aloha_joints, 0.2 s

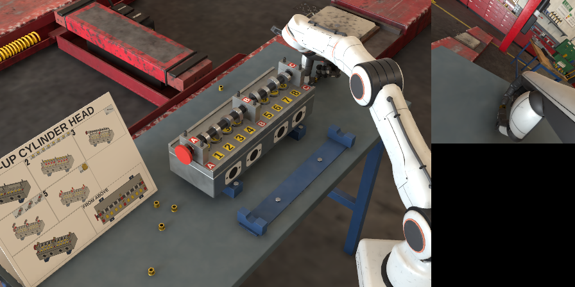R joints 68 57 53 -60 73 66, 253 -772 -2, 0 0 -100, -73 -68 0, 1, tips 24 49 155, 26 80 157, 9 61 100, -14 57 89, -30 56 80. Torso joints 416. Base. Camera 478 805 1178, 5 -73 -68, -100 -7 0
[1.179, 1.001, 0.918, -1.041, 1.267, 1.151, 0.00, 0.024, 0.049, 0.155, 0.026, 0.080, 0.157, 0.009, 0.061, 0.100, -0.014, 0.057, 0.089, -0.030, 0.056, 0.080, 0.416, 0.000, 0.000, 0.000]

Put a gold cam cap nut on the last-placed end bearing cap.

[1.179, 0.998, 0.917, -1.041, 1.270, 1.148, 0.00, 0.025, 0.056, 0.152, 0.027, 0.074, 0.154, 0.009, 0.061, 0.096, -0.014, 0.058, 0.085, -0.029, 0.057, 0.077, 0.416, 0.000, 0.000, 0.000]
